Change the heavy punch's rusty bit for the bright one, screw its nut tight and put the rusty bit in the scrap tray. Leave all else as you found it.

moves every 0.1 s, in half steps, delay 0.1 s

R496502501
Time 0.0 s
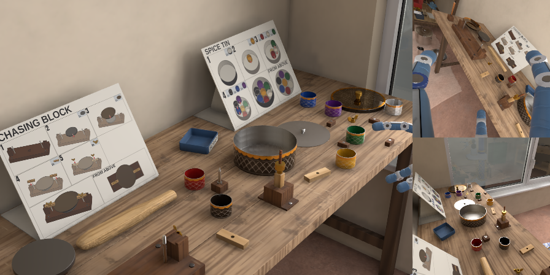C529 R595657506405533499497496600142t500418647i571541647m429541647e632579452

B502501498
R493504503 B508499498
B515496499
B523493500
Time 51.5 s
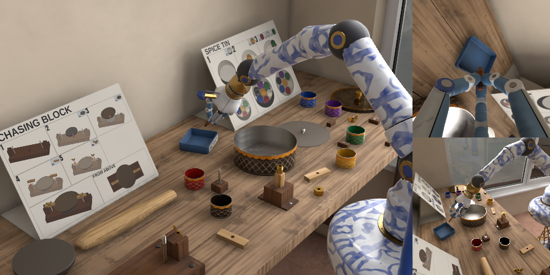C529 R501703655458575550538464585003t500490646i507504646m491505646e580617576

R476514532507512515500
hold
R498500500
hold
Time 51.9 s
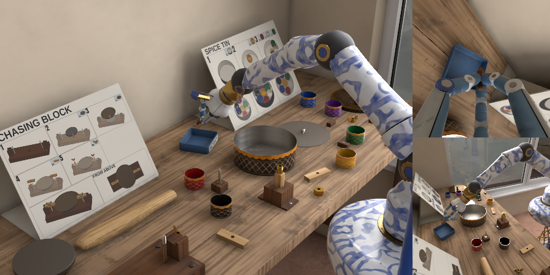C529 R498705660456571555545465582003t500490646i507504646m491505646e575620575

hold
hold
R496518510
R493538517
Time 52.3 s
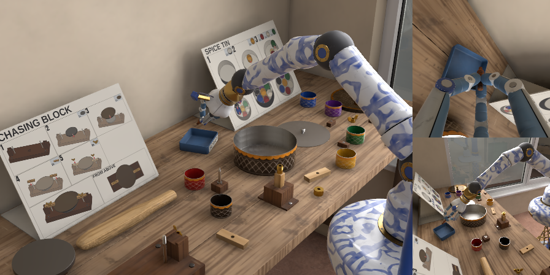C529 R498706660456571555545464582003t500490646i507504646m491505646e575621576

R490550521
R491546519
R494542511
R497538506
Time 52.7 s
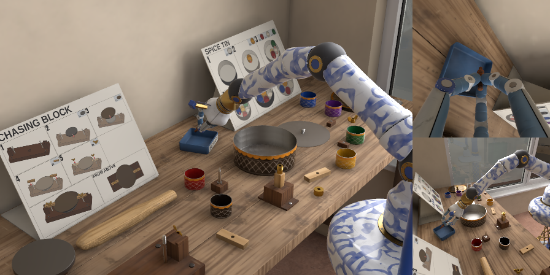C529 R496716664456571555545465582003t500490646i507504646m491505646e572630579

R500530502t500511494i489493493m512492492
R502526500
R500516500
R500506500
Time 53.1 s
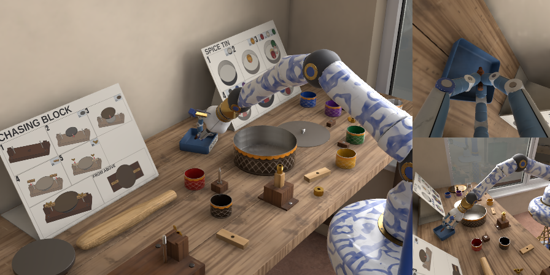C529 R496722664456571555545465582003t500490646i507504646m491505646e570634580

hold
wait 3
R500502500
R500506500
R500510500
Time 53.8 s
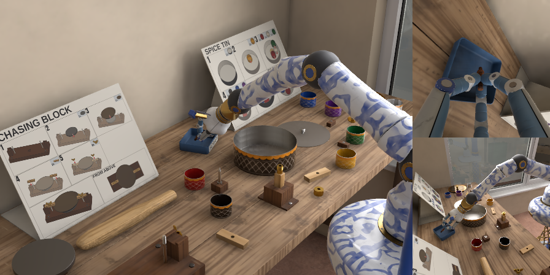C529 R496723664456571555545465582003t500490646i507504646m491505646e570634580

R500510500
R500508498
hold
hold
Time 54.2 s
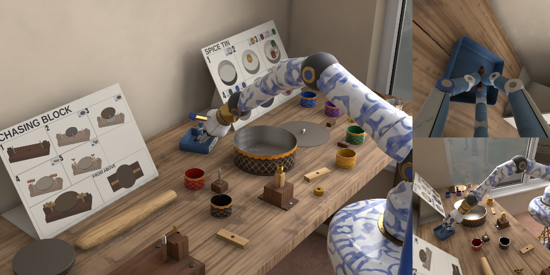C529 R496724664455571555545465582003t500490646i507504646m491505646e569635580

hold
Rt500506497i494497497m506495496
R500500500t500500501i499500500m501500500
Rt500499500i501500500m499500500
Rt500498500i502501500m499501500
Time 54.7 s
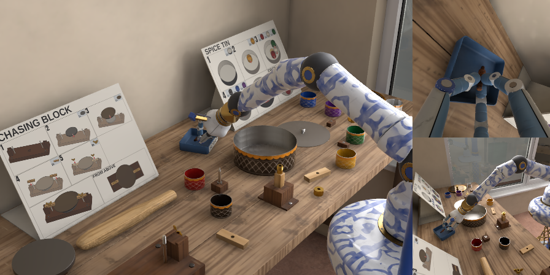C529 R496724664456571555545465582005t500489647i508504647m490506647e569635580

Rt500498499m499501499
Rt500498499i502501499m498501499
Rt500495500i506503500m496503500
Ri506503500m495503500
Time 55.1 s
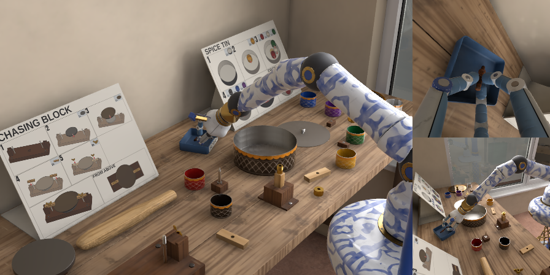C529 R496724664456571555545465582010t500486646i510506646m488507645e569635580

Ri505503501m495503501
Rm495502502
Rm495502502
R500496500m495501502
R502494500m495501501
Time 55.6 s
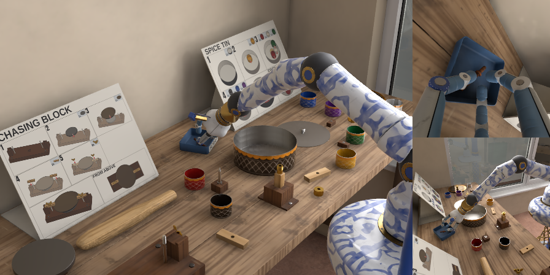C529 R496724664456571555545464582019t500483647i515508646m486510646e569635579

R500488500m495501501
R500488500
Rm502499500
Rm504498499
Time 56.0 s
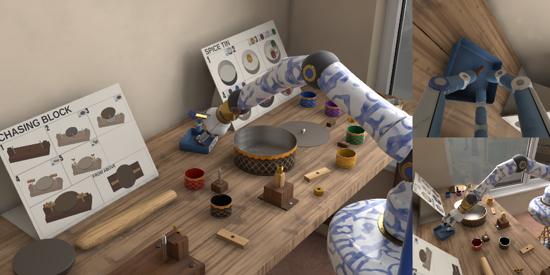C529 R496722664456571555545465582022t500483647i515508647m480511647e570634579

hold
hold
R500480500t500497500i502502500m499501500
R500462500
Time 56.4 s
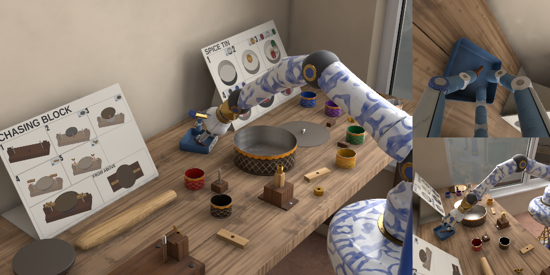C529 R496722664456571555545465582019t500483647i515508647m484509646e570633579

R505454495t500498500
R510452490
R517444474i501500500
R524440455498498498500
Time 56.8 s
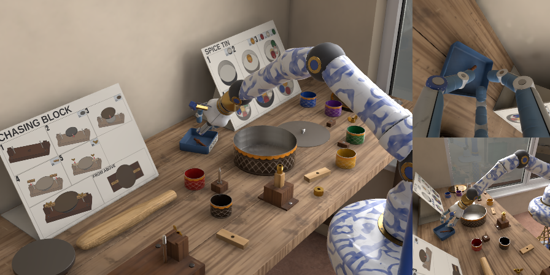C529 R497712663456571555545464582024t500480647i517510647m483510647e573624576

R526448431496482485500
R525460413495462473500e575442499
R523470404494454466500e580456508
R519472400494452464500
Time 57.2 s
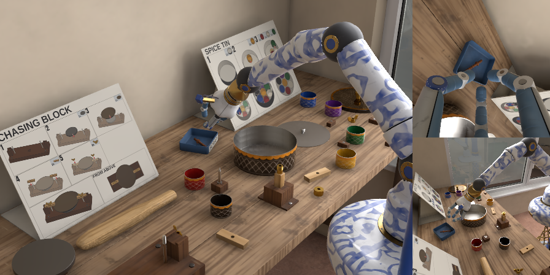C529 R503702647456577546525461589024t500480647i517510647m483510647e585611573

R518478398492452466500
R518486396491454468500
R520500396495460471500
R518510394500466476500
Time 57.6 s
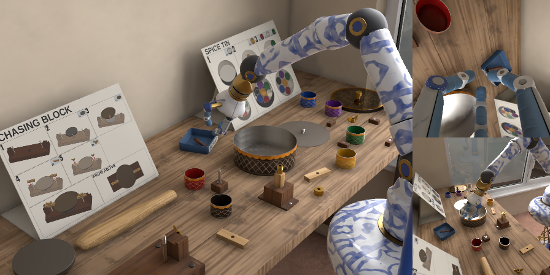C529 R507699628462587531490462592024t500480647i517510647m483510647e592605572

R518514394499468480500
R519516400499470482500
R517516414501474484500e502482478
R512512429500480486500
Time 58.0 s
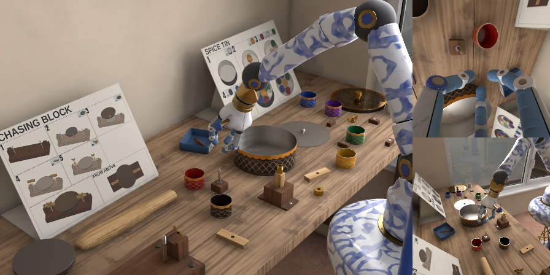C529 R512701606469592524464465586024t500480647i517510647m483510647e593598564

R507506459500488490500
hold
R498500498
R500500500498500500500
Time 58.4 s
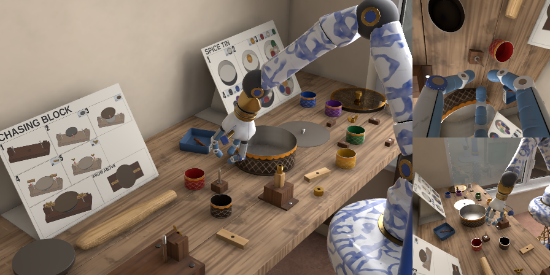C529 R514703596473594523453467582024t500480647i517510647m483510647e593597562

hold
hold
R490510509492490486500
R483522517484478473500
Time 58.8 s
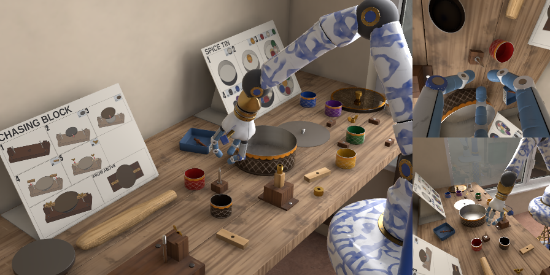C529 R514703596474594521452468582024t500480647i517510647m483510647e593599564

R478530523477470466500
R478532521476470465500
R483532513482478475500
R490534509491486484500
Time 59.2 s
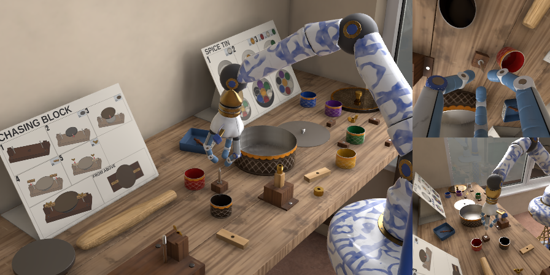C529 R510709600495600502431495572024t500480647i517510647m483510647e583615577

R497534504
R500538502
R500536500
R498532500500500500500
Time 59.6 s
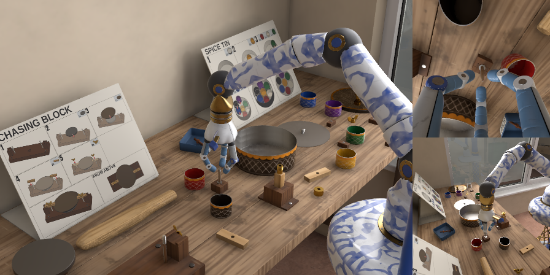C529 R509717601500600500428500570024t500480647i517510647m483510647e579621578

R500520500
hold
hold
hold
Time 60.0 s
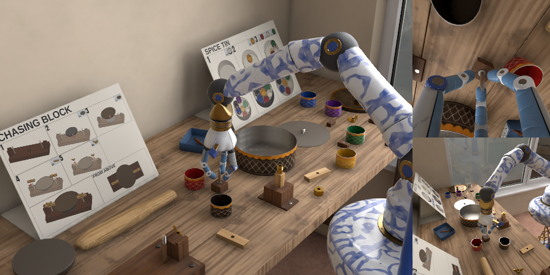C529 R509720601500600500428500569024t500480647i517510647m483510647e579622579

R498498502t500503500i498499500m503498500
Rt500505500i496498500m505497500
R498498502t500505500i496498500
Rt500505500i496498500m505497500
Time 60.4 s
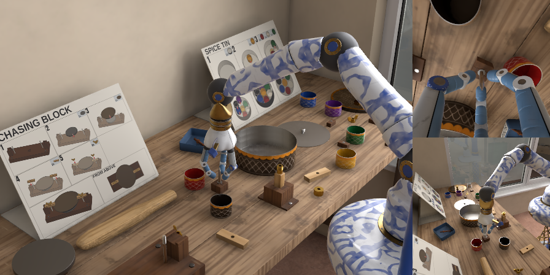C529 R509720601500600500428500570020t500482647i516509647m485509647e578622579

Rt500505500i496497500m505497500
Rt500505500i496497500m505497500
Rt500505500i495497500m505497500
Rt500505500i495498500m505497500
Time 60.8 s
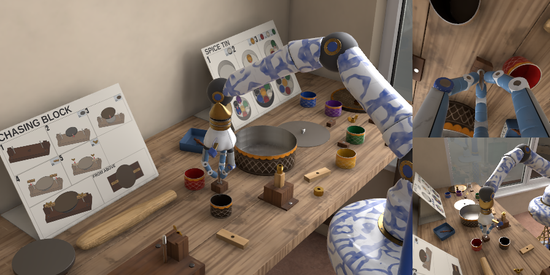C529 R508720601500600500428500570007t500489647i511506647m491505647e578622579

Rt500502499i498499499m503499499
Rt500505497i494496496m507496496
Rt500508495i490494493m511494492
Rm510494493
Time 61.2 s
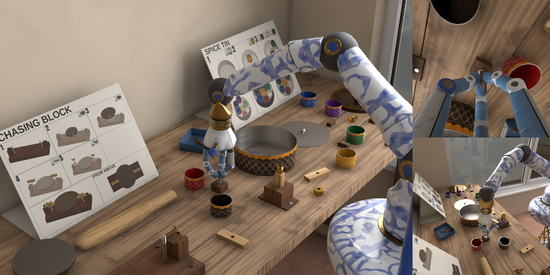C529 R508720601500600500428500570004t500490647i510505647m492504647e578622579

hold
hold
R500486500t500511494i485492491m514492491
R500472500t500515491i481489486m519489486
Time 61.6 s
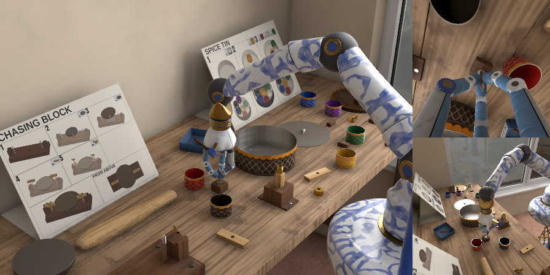C529 R508720601500600500428500570003t500491646i510505646m493504647e578622579

R502464500i480489486
R502462500m519489486e511488496
R500450500e511484494
R502434498e514474488
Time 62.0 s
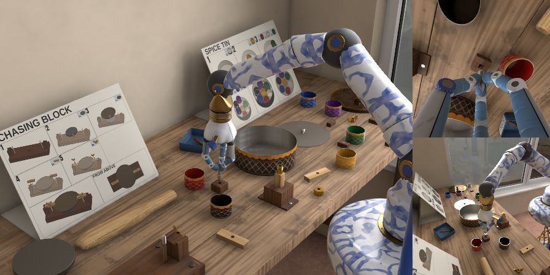C529 R509712601500600500428500570002t500492646i509505646m493504646e581618577

R513420494504494503500e528456480
R526412490511488506500e548436470
R550418480520474514500
R570432469527462521500
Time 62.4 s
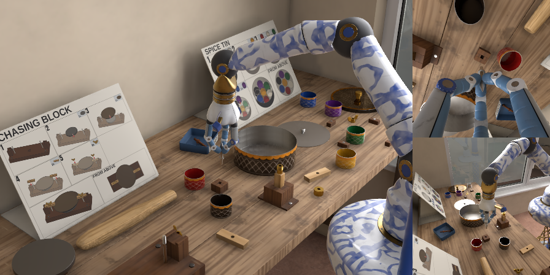C529 R512695600495600506424493564002t500492646i509505646m493504646e592605571

R585442464532456524500
R590450463529456519500i481488487m520490487
R591468465507460497500
R591484469484464473500
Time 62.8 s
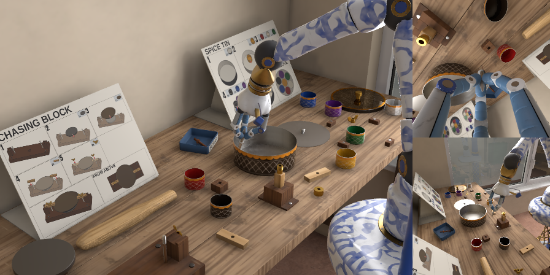C529 R530684593477595521411470535002t500492646i509505646m493504646e613587552

R584492474474466465500
R569498475475472467500
R550512480482480477500e513518533
R526526490488490486500
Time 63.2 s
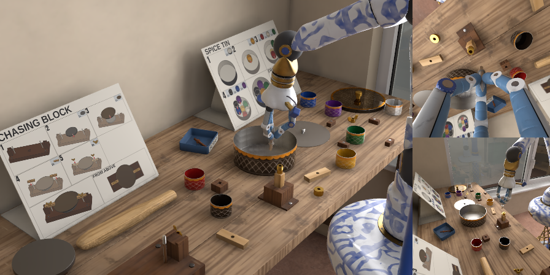C529 R547683587496600504401495516002t500492646i509505646m493504646e618589555

R511534498
R502532498
R500520500
hold
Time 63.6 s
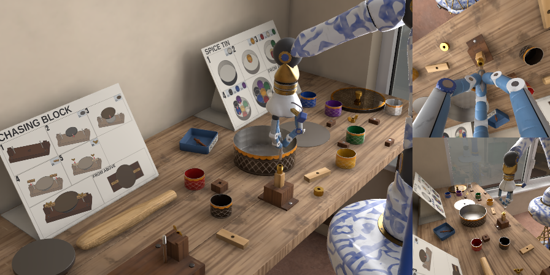C529 R549689586500600500401500513002t500492646i509505646m493504646e617591559

R500500500
hold
hold
R500504500
R502508502
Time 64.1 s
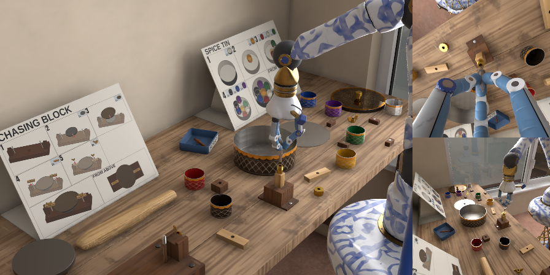C529 R549690586500600500401500513002t500492646i509505646m493504646e617591560

R502510502m520491486
R502510502
hold
R500502500
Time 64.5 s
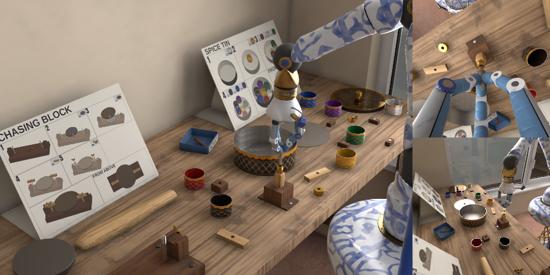C529 R550692587500600500401500513002t500492646i509505646m493504646e617592561

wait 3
R500502500
R500504502
R500506502
R500508500
